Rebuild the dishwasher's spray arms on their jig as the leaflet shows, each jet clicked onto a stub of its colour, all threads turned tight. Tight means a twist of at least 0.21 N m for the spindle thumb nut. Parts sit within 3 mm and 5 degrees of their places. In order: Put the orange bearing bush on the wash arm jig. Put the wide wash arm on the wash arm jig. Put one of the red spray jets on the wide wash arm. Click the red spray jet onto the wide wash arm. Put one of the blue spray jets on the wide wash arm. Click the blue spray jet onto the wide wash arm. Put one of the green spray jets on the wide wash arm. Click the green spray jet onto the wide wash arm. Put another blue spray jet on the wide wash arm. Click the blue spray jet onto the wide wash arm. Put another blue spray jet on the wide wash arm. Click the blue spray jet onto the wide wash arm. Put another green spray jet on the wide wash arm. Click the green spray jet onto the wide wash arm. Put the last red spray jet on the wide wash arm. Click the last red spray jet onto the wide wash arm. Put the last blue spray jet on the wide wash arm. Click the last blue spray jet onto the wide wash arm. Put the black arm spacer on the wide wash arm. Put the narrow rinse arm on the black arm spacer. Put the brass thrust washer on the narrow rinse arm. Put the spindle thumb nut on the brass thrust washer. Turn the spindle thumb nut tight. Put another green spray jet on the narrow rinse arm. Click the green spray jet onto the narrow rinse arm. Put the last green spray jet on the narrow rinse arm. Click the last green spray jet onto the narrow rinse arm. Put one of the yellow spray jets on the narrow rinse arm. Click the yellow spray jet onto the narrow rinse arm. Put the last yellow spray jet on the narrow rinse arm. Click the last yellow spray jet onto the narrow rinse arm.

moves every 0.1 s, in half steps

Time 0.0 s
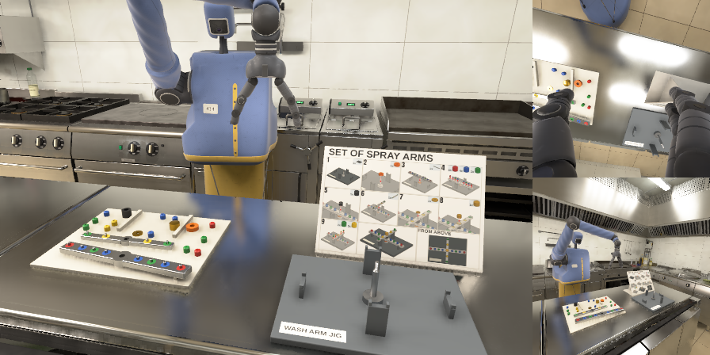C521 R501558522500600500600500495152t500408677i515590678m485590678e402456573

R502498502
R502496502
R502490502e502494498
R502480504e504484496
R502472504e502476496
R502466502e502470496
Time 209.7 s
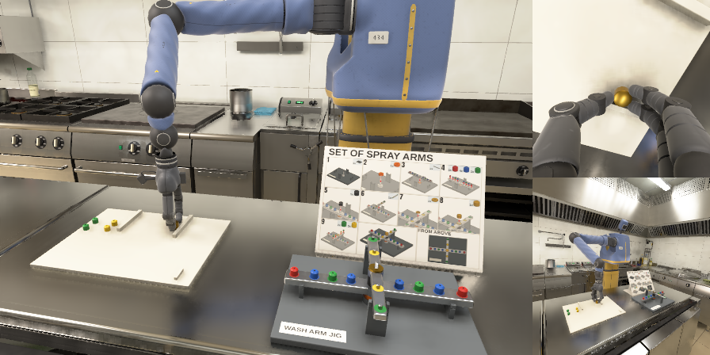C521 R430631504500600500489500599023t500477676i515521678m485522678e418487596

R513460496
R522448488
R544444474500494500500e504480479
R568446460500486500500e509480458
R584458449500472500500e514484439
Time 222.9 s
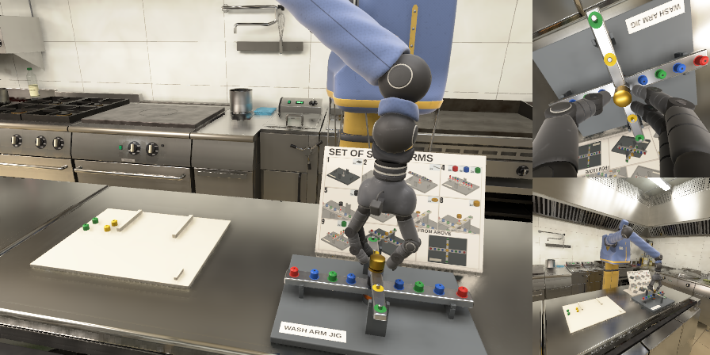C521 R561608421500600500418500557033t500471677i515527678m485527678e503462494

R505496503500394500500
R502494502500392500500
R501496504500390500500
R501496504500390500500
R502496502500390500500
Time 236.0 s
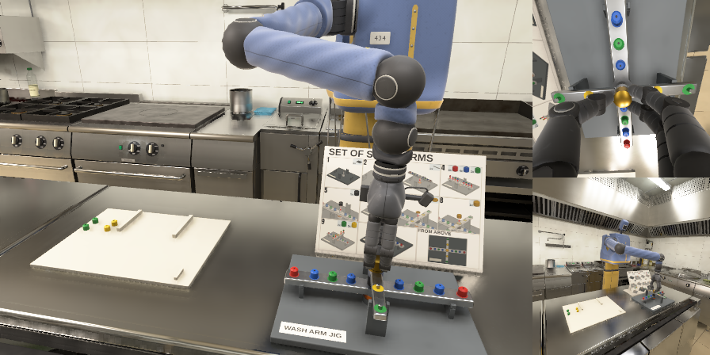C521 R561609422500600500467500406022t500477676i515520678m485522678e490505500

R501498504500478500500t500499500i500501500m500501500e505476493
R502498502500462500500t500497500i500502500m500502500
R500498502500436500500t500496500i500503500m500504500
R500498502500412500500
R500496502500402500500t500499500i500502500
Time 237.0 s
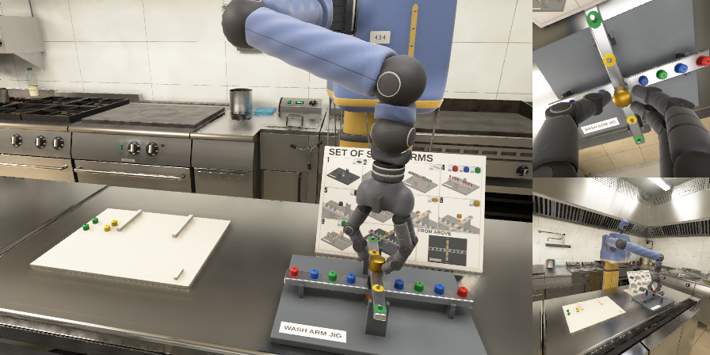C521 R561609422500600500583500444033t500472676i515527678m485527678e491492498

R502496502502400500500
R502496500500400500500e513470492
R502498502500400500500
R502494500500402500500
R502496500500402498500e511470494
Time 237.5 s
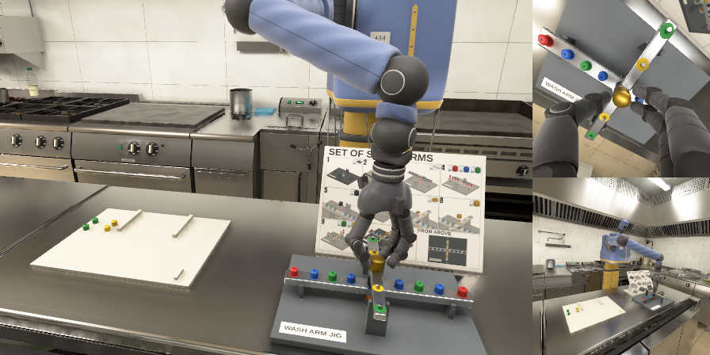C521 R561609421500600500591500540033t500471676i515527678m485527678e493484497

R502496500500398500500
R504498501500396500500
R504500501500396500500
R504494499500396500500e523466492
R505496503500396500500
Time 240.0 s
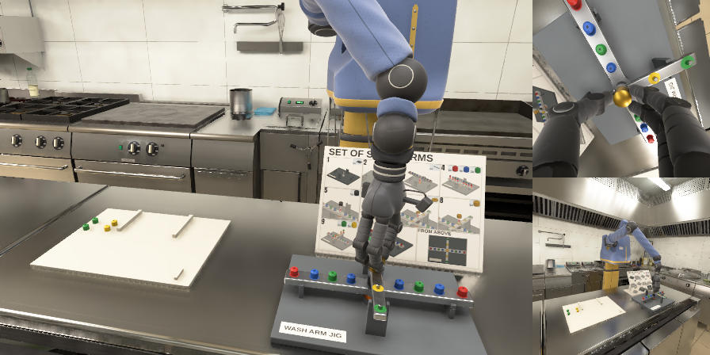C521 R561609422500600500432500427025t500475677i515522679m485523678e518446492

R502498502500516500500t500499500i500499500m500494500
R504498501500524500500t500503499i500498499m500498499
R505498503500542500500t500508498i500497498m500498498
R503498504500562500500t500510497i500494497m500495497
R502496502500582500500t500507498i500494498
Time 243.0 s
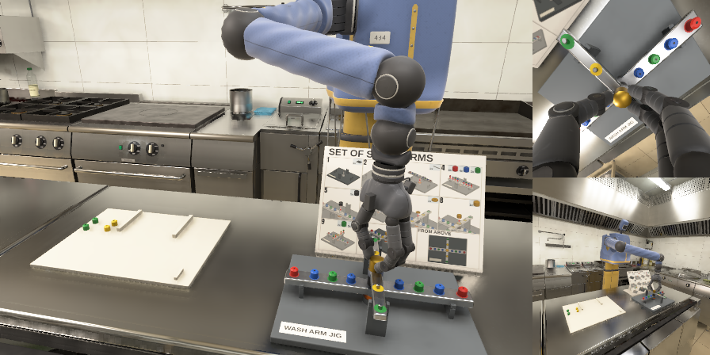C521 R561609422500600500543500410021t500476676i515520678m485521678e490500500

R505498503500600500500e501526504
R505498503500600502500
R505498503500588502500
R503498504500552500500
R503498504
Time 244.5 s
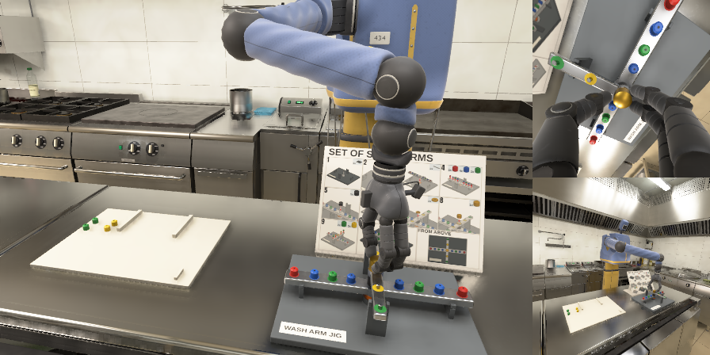C521 R561610422500600500531500405030t500473676i515525678m485526678e490499499

R500496500500400500500t500499500i500502500
R500498502500402500500e505476495
R502496500500402500500i500501500
R502494500500400500500
R502496500502400500500e513472494
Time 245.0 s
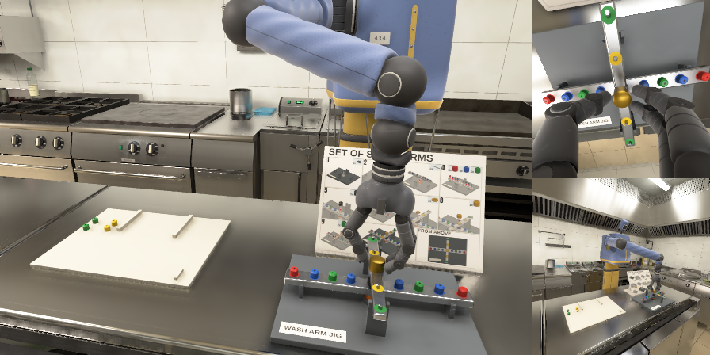C521 R561609422500600500595500468033t500472676i515527678m485527678e491491498

R502496500500402500500
R504498499500402500500
R503500504500400500500e513470492
R502494500500400500500
R502494502500400500500
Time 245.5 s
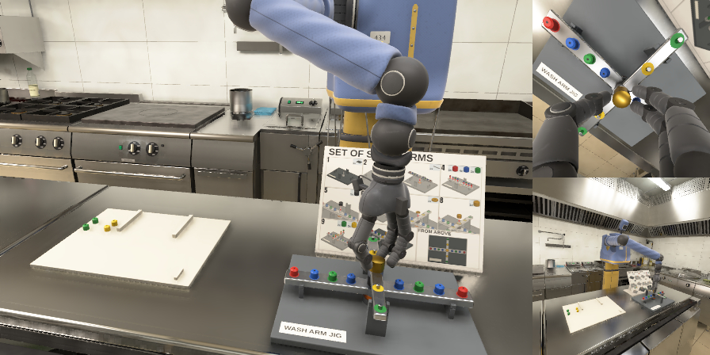C521 R561609421500600500582500557033t500472676i515527678m485527678e494482496

R504496501500398500500
R504498501500396500500e519464493
R504496501500396500500
R502494502500396500500
R502496502500396500500
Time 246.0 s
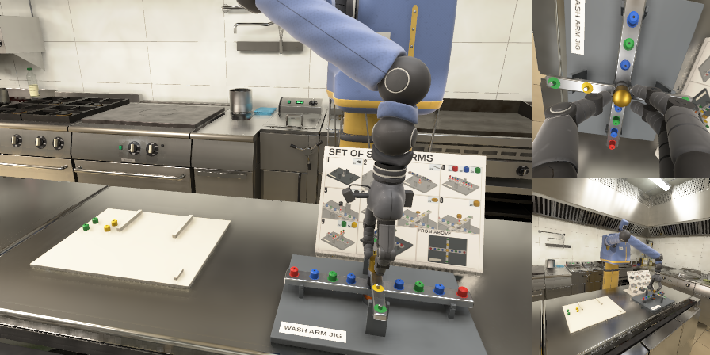C521 R561609421500600500501500600033t500472676i515527678m485527678e498472495

R502498502500396500500e529464491
R504498501500396500500
R505494503500396500500
R505496503500394500500
R503496504500392500500
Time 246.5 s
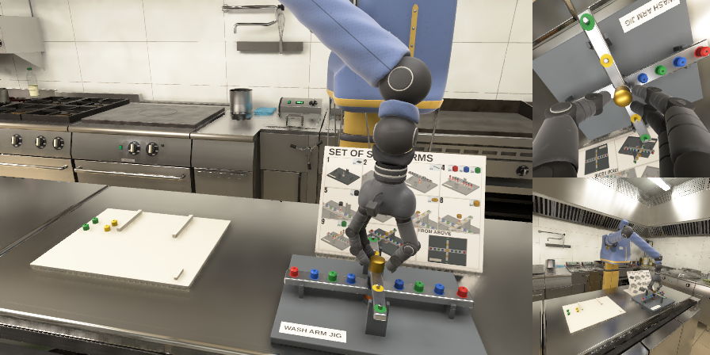C521 R562609421500600500424500565033t500472676i515527678m485527678e505461493

R503496504500392500500e539462493
R503496504500392500500
R502496502500390500500
R503496504500394500500
R501496504500400500500
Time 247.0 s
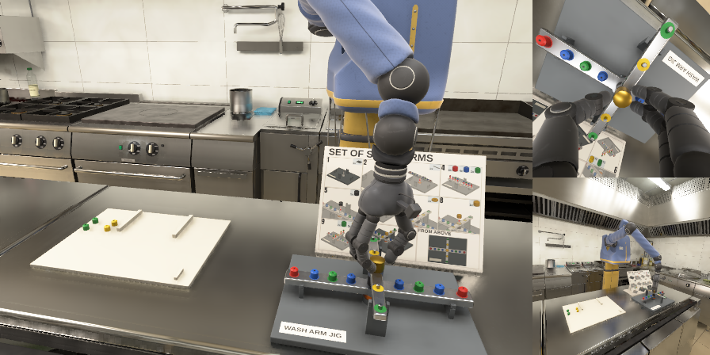C521 R562609422500600500405500469033t500472676i515527678m485527678e515449492

R500496502500412500500
R500498502500448500500
hold
R502496502500498500500
hold
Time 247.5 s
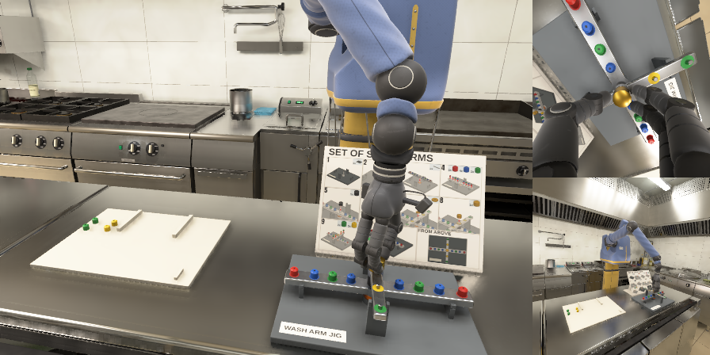C521 R561609422500600500432500427033t500472676i515527678m485527678e520445492

hold
R505498503500502500500t500504501i500494500m500494500e489522496
R505498503500504500500e481526497
R501498504500506500500t500505500i500494500m500494500e481528497
R503498504500508500500t500506500i500494500m500500499e480526500
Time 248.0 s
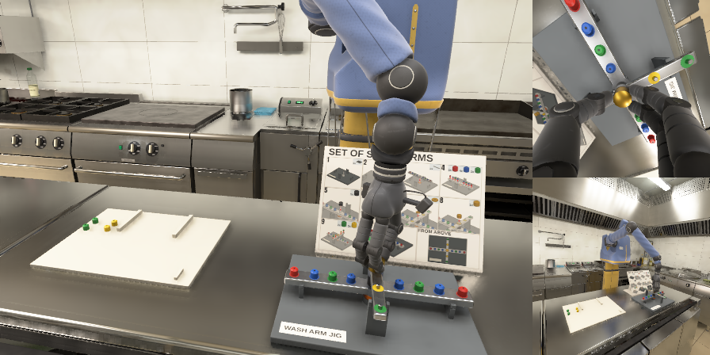C521 R562609422500600500431500428025t500475677i515522678m485523679e517448492

R505498503500516500500t500504499i500497499m500496499e475536498
R504498501500526500500t500510496i500492497m500490497e465546500
R502498502500542500500t500514494i500488495m500486495e452564502
R502498502500560500500i500489496m500487496e446580503
R502496502500580502500i500489496m500487496e450584505
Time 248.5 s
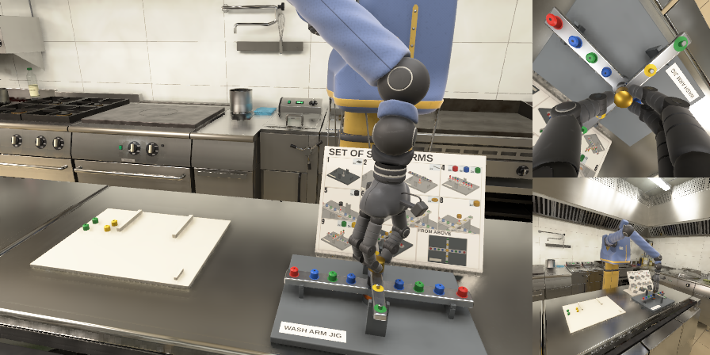C521 R562610422500600500411500454020t500478676i515520678m485522678e505460494

R502496502500594502500t500514495i500488496m500487496
R503496504500600500500t500516493i500487495m500485495
R503496504500602500500t500518492i500486494m500485494
R503496504500602500500
R503496504500602502500i500486495e490538502
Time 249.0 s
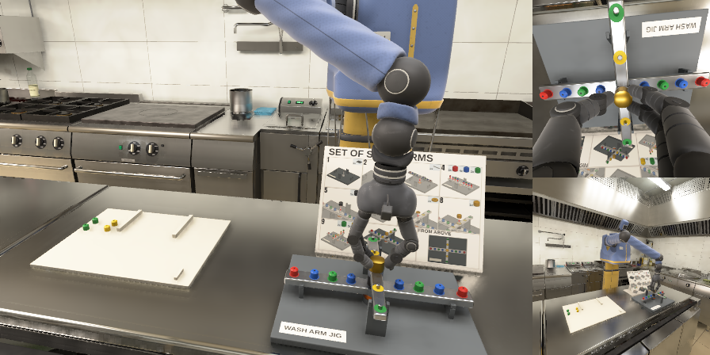C521 R561610421501600500410501543019t500478676i515519677m485520678e497474495

R503494504500594502500m500486495
R505494503500588502500e500522498
R505494503500590500500
R505496505498596500500
R503496506500600502500
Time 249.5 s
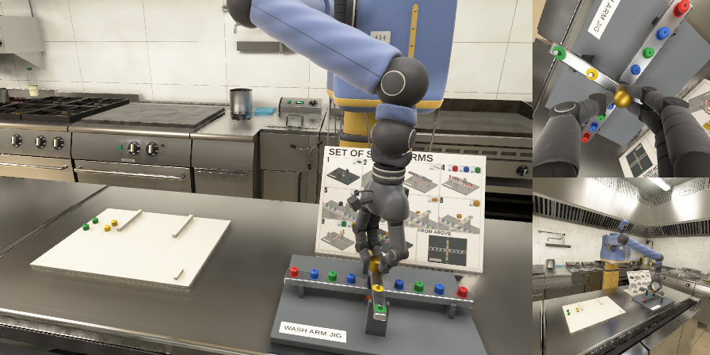C521 R561610421500600500475501597019t500477676i515519678m485520678e493482497

R505496505500602502500e502532500
R505496503500602500500
R505494505500600500500
R505496505500588500500e504516497
R505496503500568500500e511486492
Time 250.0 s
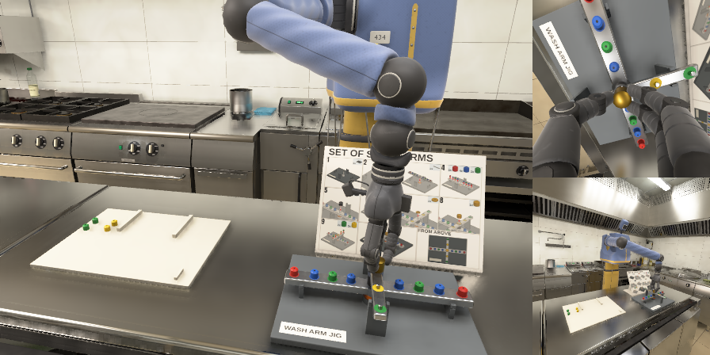C521 R560610421500600500561500579019t500477676i515518677m485520678e492489498

R507494503500554500500e515470491
R507494503500550500500
R505494503500550500500e504506497
R505494503500552500500e504506497
R505494503500552502500
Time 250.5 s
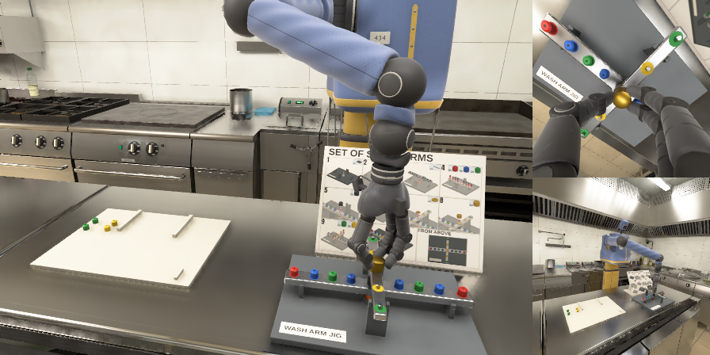C521 R560610422500600500591500541019t500477676i515518677m485520678e492486497

R505494503500552502500i500489496e511492496
R504494501500542500500
R504494501498528500500
R504494501498520500500
R502498502500494500500
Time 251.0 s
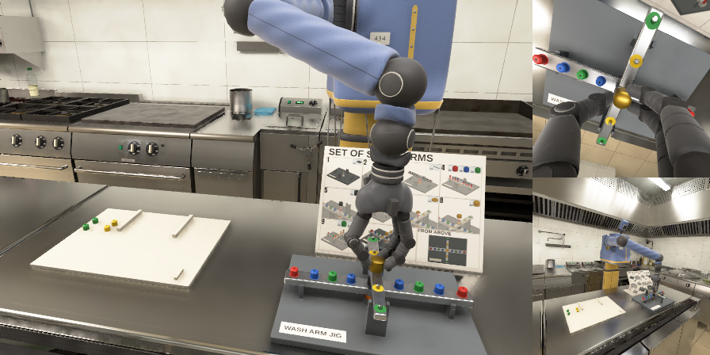C521 R560610422500600500600500509019t500477676i515517677m485520678e492486497

R502498502502486500500
hold
hold
hold
R502496502500514500500
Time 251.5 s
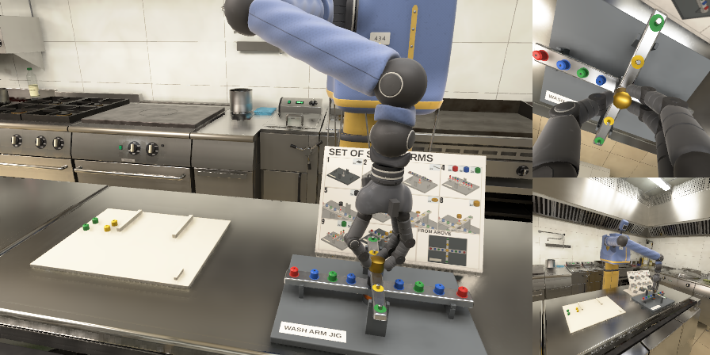C521 R560610422500600501599500515019t500477676i515517677m485520678e493485497

R503496504500530500500
R503496504498536502500e506498497
R502496502498534502500e511484494
R504496499500522500500
Ri500492497m500483494
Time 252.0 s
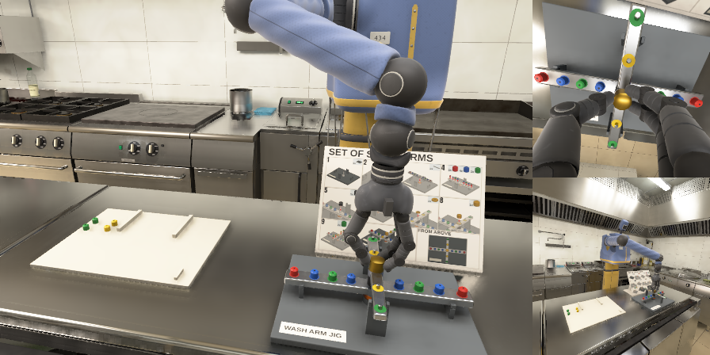C521 R560610422500600500600500490018t500478676i515515677m485522678e493484497

R502496498
hold
R502496498500504500500t500520492m500482494
R502496498500514502500t500521491i500492496m500481493
R502496498498522502500e506504497
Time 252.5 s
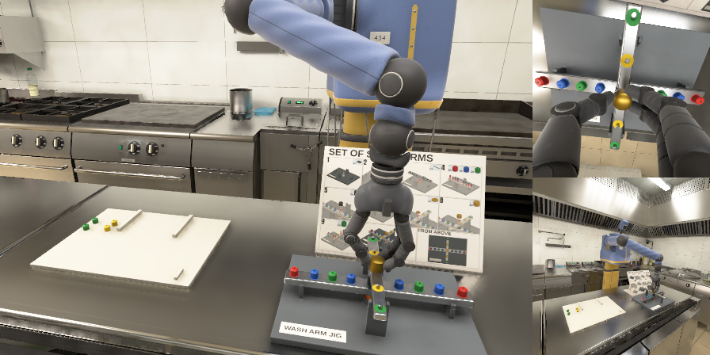C521 R561610423500600501599500484017t500478676i515514676m485522678e493485497

R502496498498518500500m500480493
hold
hold
R501494496t500515494i500495498m500484495
R501492496500502502500t500505498i500498499m500494498
Rt500499500i500501500m500501500
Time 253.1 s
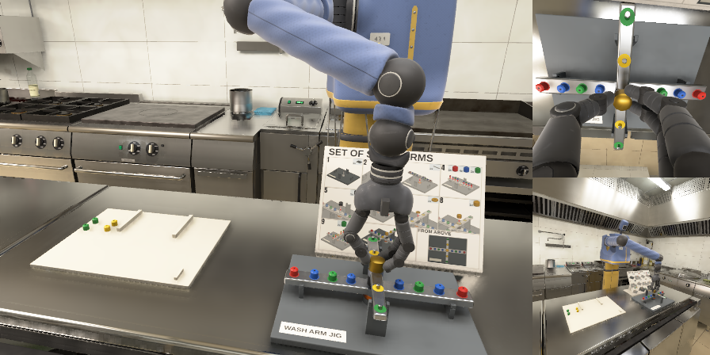C521 R561610423501600500598499480017t500479676i515514676m485523678e492485497

R501492496t500498500i500502500m500502500
Rt500497500i500504500m500503500
R501488496t500496500i500505500m500503500
R501474496t500495500i500512501m500504500
R496460501i500512501m500502500
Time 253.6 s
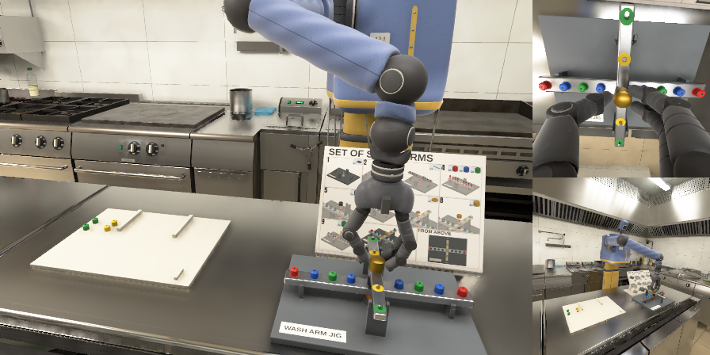C521 R560609422500600500598500479027t500474676i515520677m485527678e492483497

R480442512i500510501e484440511
R459432521t500499501i500503501e471430519
R427444535e441454537
R399474548t500499500i500498500e416480553
R383498551502502500500e409500561
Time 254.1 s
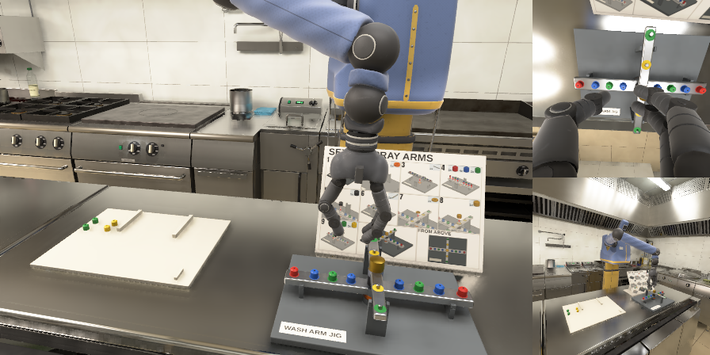C521 R545596429500600500598500479036t500471677i515529678m485529678e478470506

R383510551e415506562
R385516551500502500500e422506563
R387514550500502500500
R385514553500504500500
R384516555e429514571
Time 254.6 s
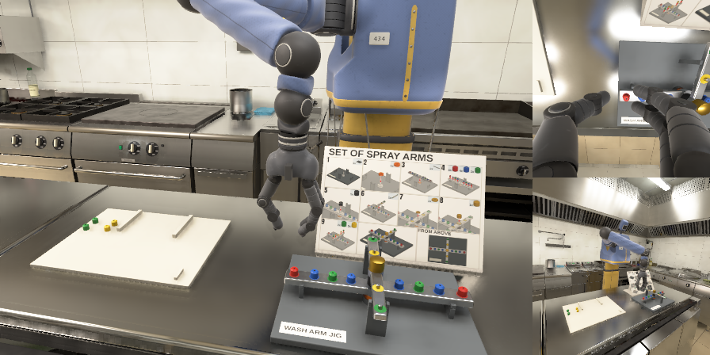C521 R516599440501600500597499477036t500470676i515529678m485529678e456472525

R383516553500502502500e439508568
R385514551500502502500e439516572
R385516553e440526575
R383516553500502500500e446522574
R383514551500504500500e452512573
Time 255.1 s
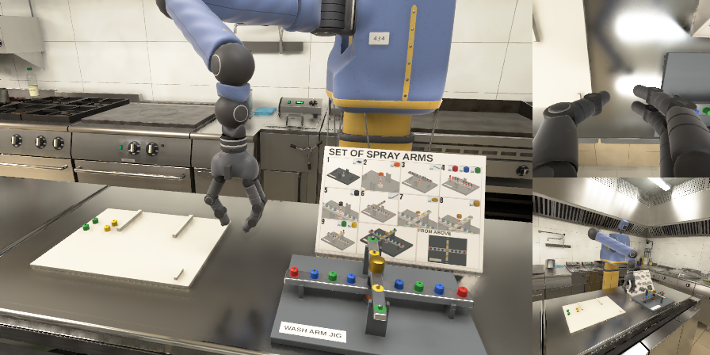C521 R481605456500600500597500475036t500470676i515529678m485529678e438475546

R385514553
R385514553500502502500
R385514553500502502500
R385516553e470510560
R383516553500502502500e475508555
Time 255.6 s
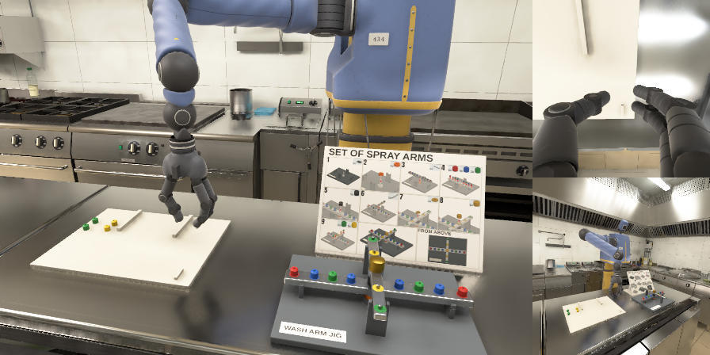C521 R452609468500600500596500473036t500470676i515529678m485529678e427478566

R383514551498504502500e479510552
R385516553e479516554
R385512551e482510548
R383514553500502500500
R385512551500504500500
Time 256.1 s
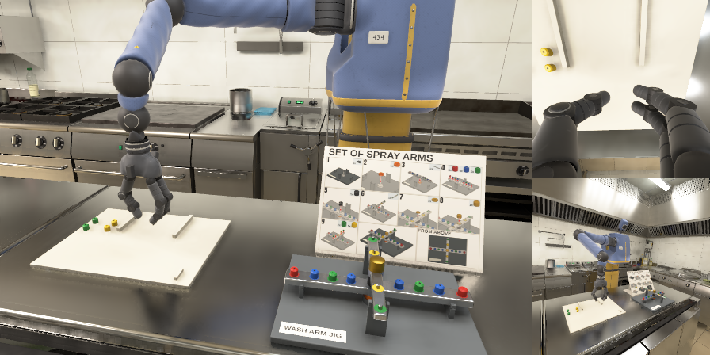C521 R416615483501600500596499471036t500470676i515529678m485529678e422480581

R385516553
R385514553500502502500e493514519
R383514553e495512509
R387512550498502502500e497512505
R393512547498504502500e501516496
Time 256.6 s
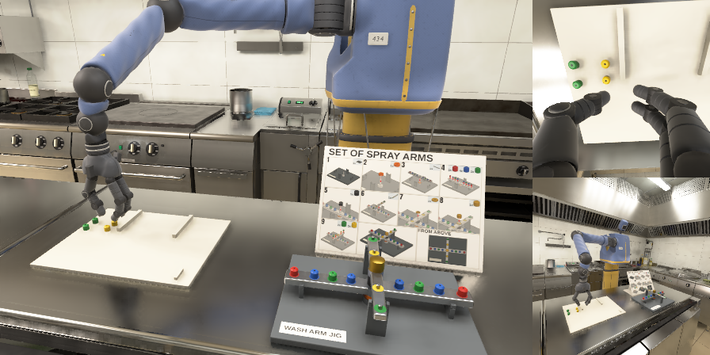C521 R385620496501600500595499469036t500470676i515529678m485529678e420482588

R408516543e505532491
R427514535e502540489
R448512527e503532485
R467512518e507524481
R481510509e508520478
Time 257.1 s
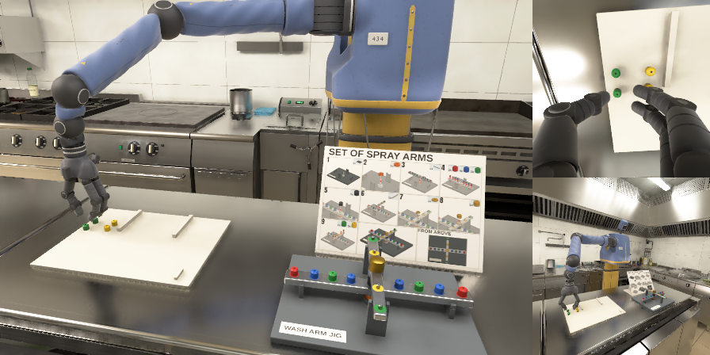C521 R366625504501600500595499467036t500470676i515529678m485529678e420488588

R491510508
R499504504500500502500
R500498502
hold
hold
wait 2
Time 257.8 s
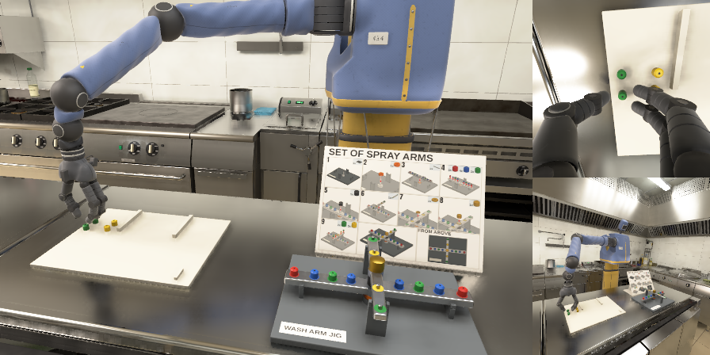C521 R364627505500600500595500468036t500470676i515529678m485529678e420490588

hold
hold
R501502496t500504500i500495500m500495500
R498510490
R499518492t500504500i500495500m500495500
R501522496i500499500
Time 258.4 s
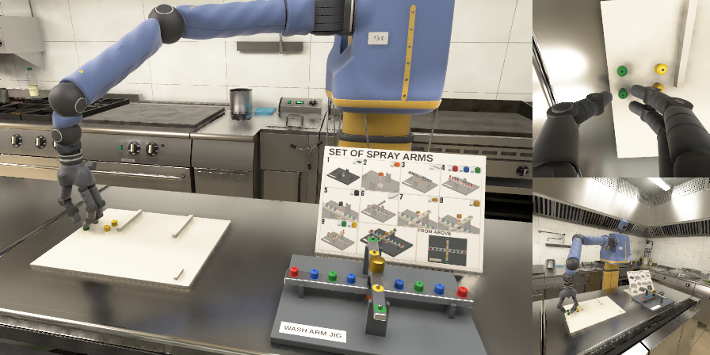C521 R363630503500600500595500467027t500474676i515524678m485524678e421491584

R502520502t500508498i500494498m500493498
R502512502t500502500i500498500m500498500
R503504504t500507498i500494498m500494498
Rt500498501i500502501m500502501
Ri500502501
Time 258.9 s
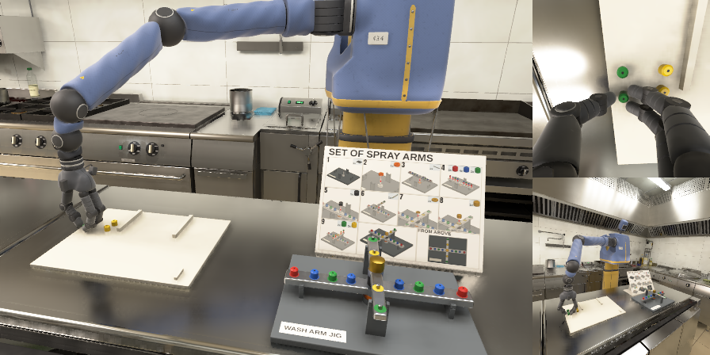C521 R363633503500600500595500468019t500479675i515520677m485520677e421494583

hold
Rt500503501i500497501m500496501
Ri500496500m500495500
Rt500505500i500495500m500494500
Rt500505500i500494500m500494500
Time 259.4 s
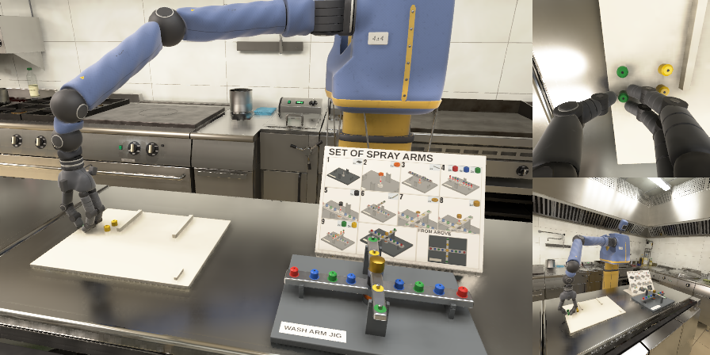C521 R363633503500600500595500468013t500482677i515518678m485516678e422494583

Rt500505500i500495500m500495500
Rt500501500i500499500m500498500
Rt500502499i500499499m500498499
Rt500503499i500498499m500497499
hold
